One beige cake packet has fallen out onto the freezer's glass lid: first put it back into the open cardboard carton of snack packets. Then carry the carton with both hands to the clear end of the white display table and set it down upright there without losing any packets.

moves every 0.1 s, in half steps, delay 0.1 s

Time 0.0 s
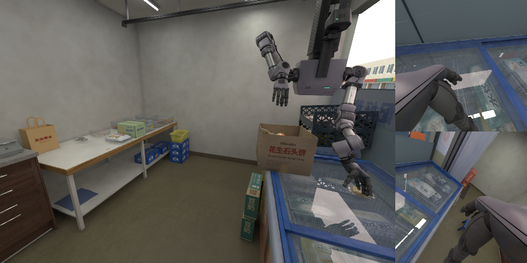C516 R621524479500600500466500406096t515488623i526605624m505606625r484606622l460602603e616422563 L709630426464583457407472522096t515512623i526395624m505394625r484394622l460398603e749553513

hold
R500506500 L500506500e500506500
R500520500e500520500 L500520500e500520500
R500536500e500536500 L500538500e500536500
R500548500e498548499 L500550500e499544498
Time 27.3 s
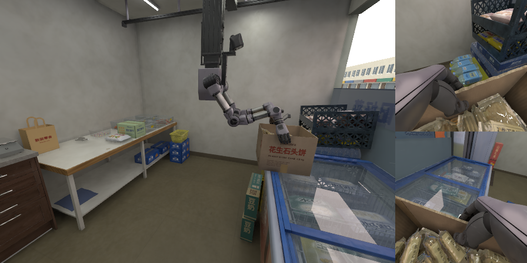C516 R667598525545589503472517405011t515533624i521558626m505559626r488560622l469561609e571566557 L694598616537589473472483405009t515466625i521441625m505442626r488443622l469439609e596566642

Rt500504500i500499499m500499499r500499500l501495500 Lt500495500i499505500m500506500r500501499l501504500
Rt500504500i500500499l501495500 L500502498t500495500i499505500m500501499l501504500
Rt500504500m500501499l501497500 Lt500499499i500501499m500502498r500502499l501505500
Rt500505500l500500499 Lt501486495i499507497m500506497l501507500
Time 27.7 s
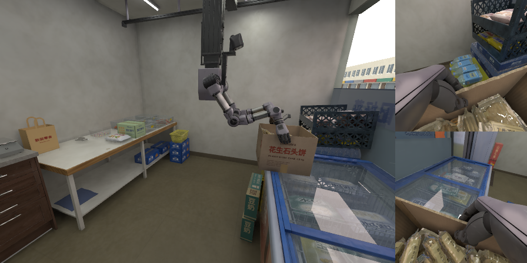C516 R667598525545589503472517405005t515538624i521557625m505558625r488558622l470556610e571566557 L694598616537589473472483405002t515462625i521446626m505444626r488444622l470444609e596566643

Rt500505500l500500499 Lt503474487i499514493m500510495r500504498
Rt501506498i500496499m500498500r500498499l500498499 L500500498t505466482i498519491m500512495r500506498l500503499
Rt503519491i499489495m500494497r500496498l500498500 Ll500504499
Rt504530483i499482492m500490495r500494498 Li499517492r500504498l500504499
Rt505532482i499482491m500490495l500497499 Lr500505498l500503499
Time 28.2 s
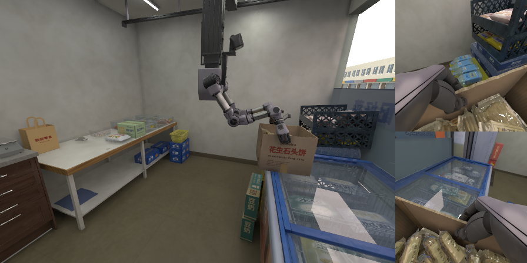C516 R667598525545589503473517405000t515541624i521556625m505558625r488558622l470557609e571566557 L694598616537589474472484406000t515460624i521447625m505446626r489445622l471446610e596566643

Rl500496499 Lm500511494l500504499
Lr500504498l500504499
Ri499482492r500494498l500497499
Rl500497499
Ll499504499
Ll499504499
R502498508 L498500492l499504499
R503498512 L495500487t506467482l499504499
R504498517 L494500483r500504499l499505499
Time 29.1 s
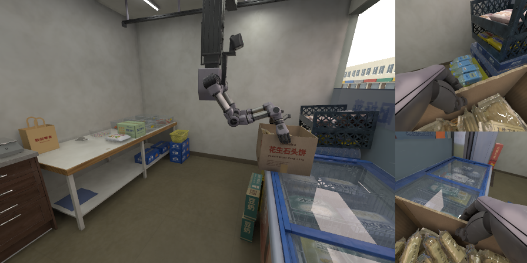C516 R667598525545589503473516405000t514543623i521555625m505557625r488558622l470557609e571566557 L694598616537589474471484405000t515460624i521447625m505446626r489445621l471446610e596566642

R505496521 L493498479t506468483l499505498
R505492521r500494498l500498499 L492492477t506469484i498519491m500513494l499506498
R505484521 L494486477t505469483m500513494
R507472521 L494474477l501505499
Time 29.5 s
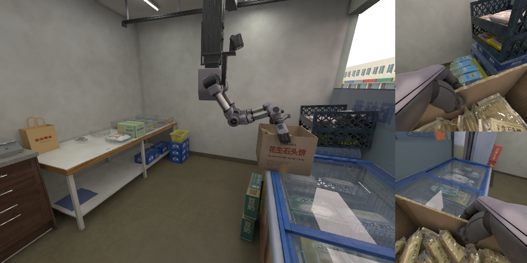C516 R667598526544590502473515405000t514545622i521558626m505560626r488560623l469559610e571566558 L694598615537590475471485405000t515457623i521444626m505443627r488443623l470444610e596566641

R509460520l500497499 L494460477
R513444519 L500444475
R517430519 L506430474t505472484r501509496l501509498
R517428519l500496499 L506428474
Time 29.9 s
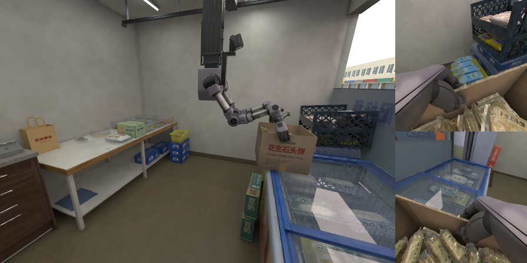C516 R666593527543590502472515405000t514548621i522561627m505563627r488563624l469562610e572565559 L692593615536590475472485405000t514455622i521442627m505441628r488440623l470442611e596566640

R517434519 L505432476
R515444519 L503444477
R515450519 L501450477
R513460519 L500460473
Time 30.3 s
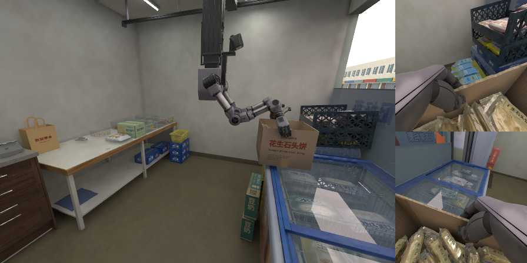C516 R667584527544590502472515405000t514549621i522562627m505564627r488564624l469563610e575563560 L693584614536590475472486405000t514454622i521441627m505440628r488439623l469441611e598564638

R513468519 L502466473
Rt505523486l501496499 L502474475
R515478519
hold
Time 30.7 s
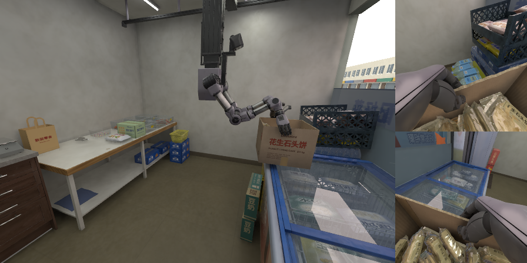C516 R667582528543590502472515405000t514550621i522563627m505565628r488565624l468564610e575563560 L692582614536590476471486405000t514454622i521441627m505439628r488439623l469441611e598563637

hold
B499500499
B494497492
B483492480
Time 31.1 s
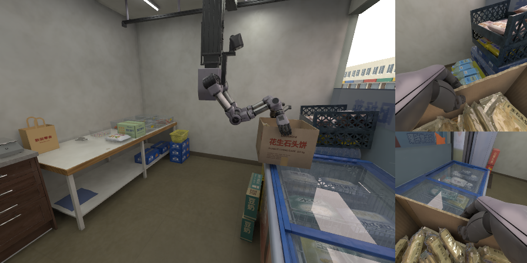C516 R667582527544590501472515405000t514550620i522563627m505565628r488565624l468565610e575563560 L692582614536590476471486405000t514454622i521441627m505439628r488439623l469441611e598563637

B469485464
B457480450
B448477439
B443475433
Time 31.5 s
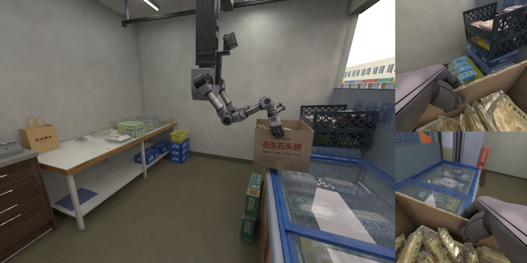C516 R642582511544590497462515409000t514550620i522563627m505565628r488566625l468565610e558563555 L676581594534590472461486409000t514454622i521441627m505439629r488439624l469440611e588563629

Rr501487495l500496499 B439474430
B439474430
B443476435
Rr501488495l500497499 B451479443
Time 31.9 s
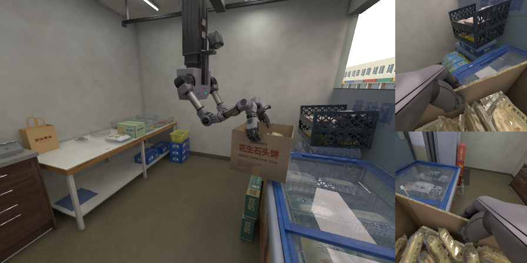C516 R592582489542590488445515418000t514550620i522564627m505565628r488566624l468565609e520563548 L642582564527590466444486418000t514454622i522440627m505439629r488439624l469440611e563563616

B461483454
B474488468
Rr501489496l500499500 B487494484
B497498494
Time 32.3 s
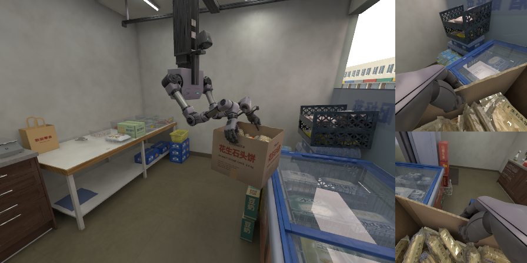C516 R560582481540590484435515425000t514551620i522564627m505566628r488566624l468566609e492563548 L619582549522590463435485425000t513454622i522440627m505439629r488439623l469441611e544563609

B502500496
B503499491
B502497484
B502495478
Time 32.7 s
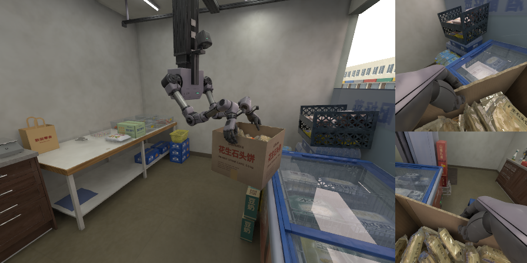C516 R559582479540590483434515426000t514551620i522564627m505566628r488567624l468567609e491563548 L619582546522590462433486427000t513453622i522440627m505439629r488439624l469440611e544563608

B503495473
B504494470
B505494465
Rr501490496 B506492460
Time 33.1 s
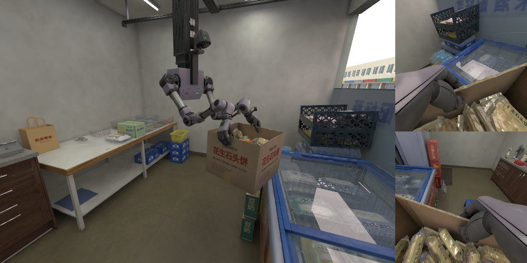C516 R548582471539590480428516432000t514551620i522564627m505566628r488567624l468567609e485563545 L612582533519590461428486432000t513453622i522440627m505439629r488439623l469440611e542563601

B507492455
B507491451
B508491447
Rr501491497 B508489442
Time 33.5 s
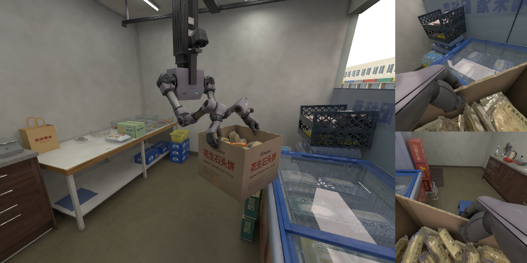C516 R527582458536590475420516442000t514551620i522565627m505566628r487567623l468567609e476563540 L599582511514590459420486442000t513454622i522440627m505439629r488439623l469440611e539563588

B509489438
B509488435
B510488432
B510486427
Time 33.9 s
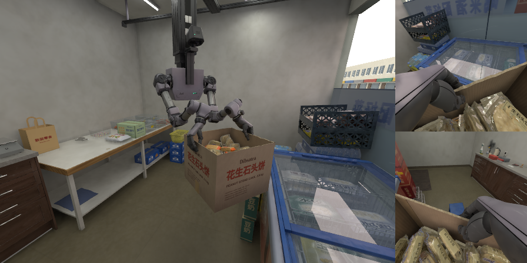C516 R497582445531590469411516457000t514551620i522565628m505567628r487567623l468567609e462563535 L578582484506590457411486457000t513454622i522440627m505439629r488439623l469440611e533563572

B511486424
B511485422
B511485420
B512485416
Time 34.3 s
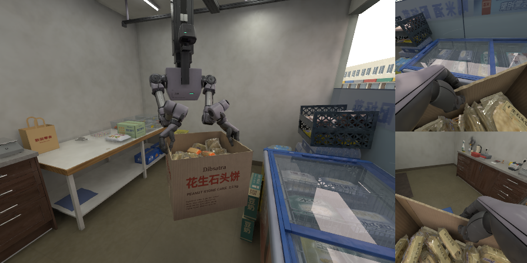C516 R458582436524590463404516477000t514551620i522565628m505567628r487567623l468567609e443563532 L545582457497590457404486477000t513454622i522440627m505439629r488439623l469440611e520563553

B512485415
B512484414
B512483412
R516480495498500496500 B512483411
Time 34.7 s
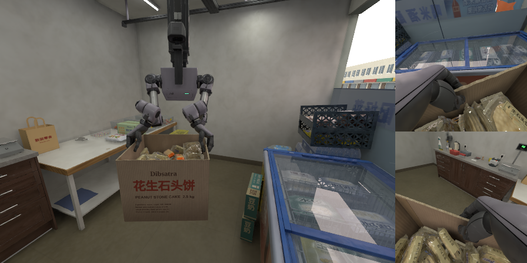C516 R413582437514590458401516501000t514551620i522565628m505567628r487567623l468567609e422563534 L503582437486590459401486502000t513454622i521440627m505439629r488439623l469440611e502563535

B513483408
B513483408
B513483409
B513483407
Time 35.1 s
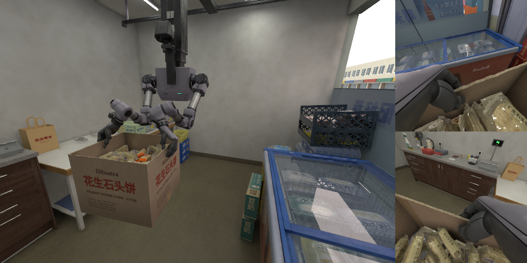C516 R367582450503590456405516527000t514551620i522565628m505567628r487567623l468567609e401563541 L453582426476590464405486527000t513454622i522440627m505439629r488439623l469440611e479563522

B513483408
R515480487 B513483408
B513483407
B512483409
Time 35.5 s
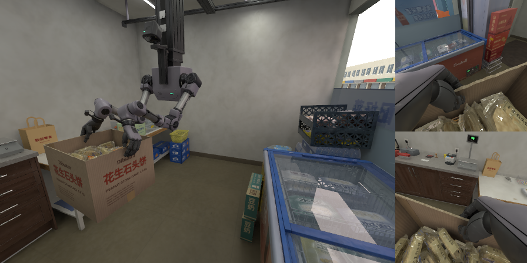C516 R326582475491590457415516551000t514551620i522565628m505567628r487567623l468567609e382563554 L403582429468590471415486551000t513454622i522440627m505439629r488439623l469440611e452563515

B512483411
B512484414
B512484415
B512485417
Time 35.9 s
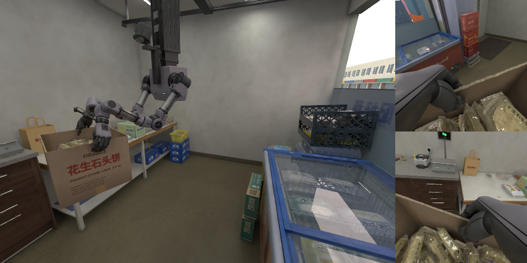C516 R293582509481590461431516570000t514551620i522565628m505567628r487567623l468567609e367563571 L356582445461590480431486571000t513454622i521440627m505439629r488439623l469440611e425563516

B512485419
B511486422
B510486424
B510486426
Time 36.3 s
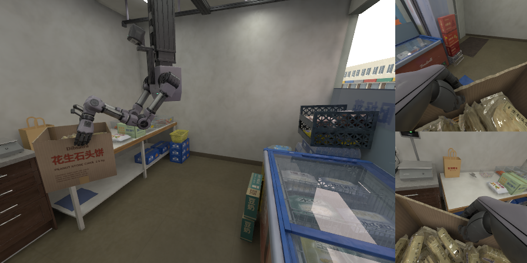C516 R272582545472590466449516584000t514551620i522565628m505567628r487567623l468567609e358563589 L319582469458590489449486585000t513454622i522440627m505439629r488439623l469440611e402563522

B510487431
B510488434
B509489438
B508490442
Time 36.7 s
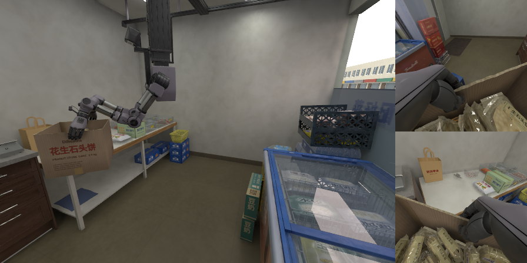C516 R261582579466590472466516593000t514551620i522565628m505567628r487567623l468567609e353563606 L292582496457590498466486593000t513454622i521440627m505439629r488439623l469440611e383563532

B508490446
B507491450
B507492455
B506493459
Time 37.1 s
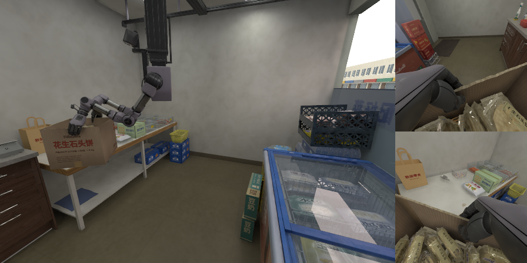C516 R257582607462590478481516597000t514551620i522565628m505567628r487567623l468567609e353563620 L275582520457590505481486597000t513454622i521440627m505439629r488439623l469440611e370563542

B506493463
B505494469
B504495473
B503496478
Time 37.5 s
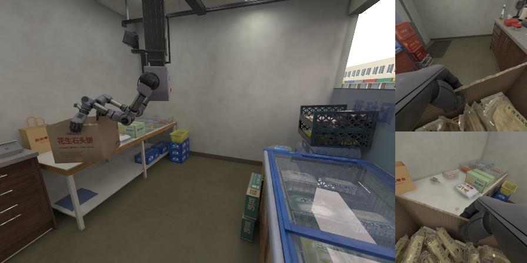C516 R256582627460590482491516598000t514551620i522565628m505567628r487567623l468567609e353563631 L265582538457590510492486599000t513454622i521440627m505439629r488439623l469440611e361563551

B502497483
B502498488
B501499493
B502500497
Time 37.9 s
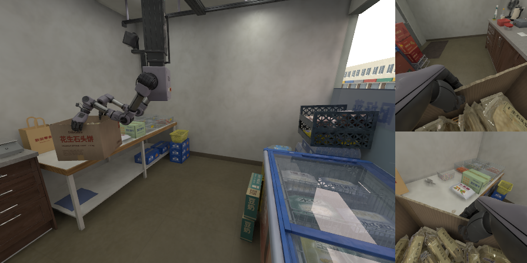C516 R257582634460590484495516599000t514551620i522565628m505567628r487567623l468567609e354562634 L262582545458590511495485599000t513454622i521440627m505439629r488439623l469440611e358563554

B507499496
B517497492
B527495487
B537493482
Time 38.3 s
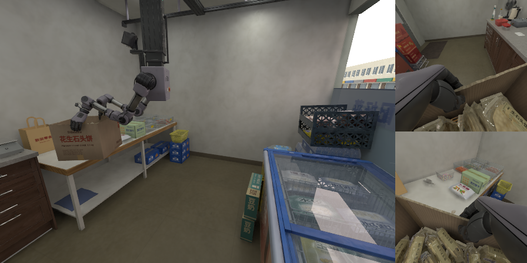C516 R254582636460590484497516599000t514551620i522565628m505567628r487567623l468567609e352563635 L258582547458590512497486599000t513454622i522440627m505439629r488439623l469441611e355563555

B545492478
B552491474
B559489471
B564488468
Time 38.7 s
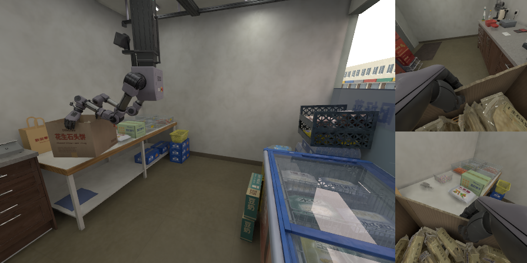C516 R235582652458590487504516599000t514551620i522565628m505567628r487567623l468567609e331563644 L232582563459590515504486599000t513454622i521440627m505439629r488439623l469440611e328563564

B567487466
B569486465
B571486465
B574486464
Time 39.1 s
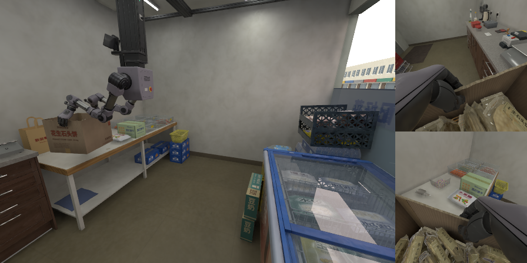C516 R216582671457590491513516598000t513551620i522565628m505567628r487567623l468567609e314562653 L205582583461590518513486598000t513454622i521440627m505439629r488439623l469440611e305563573

B572486464
B568487466
B564487468
B559489470
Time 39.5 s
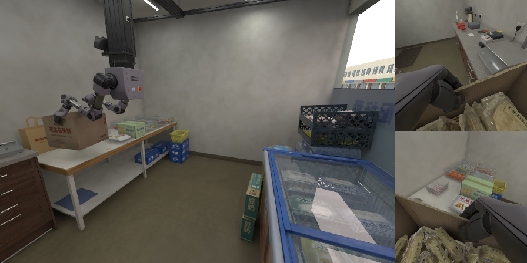C516 R193582699456590496523516596000t513552620i522565628m505567628r487567623l468567609e286563672 L172582613463590523524486596000t513454622i521440627m505439629r488439623l469440611e267563594

B552490474
B546492477
B539493481
B529495486
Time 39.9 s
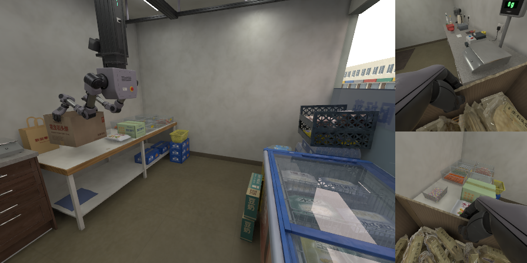C516 R182582716456590499529516594000t513552620i522565628m505567628r487567623l468567609e274563681 L155582630464590525530486594000t513454622i521441627m505439629r488439623l469440611e252563604

B519497490
B509498495
hold
hold
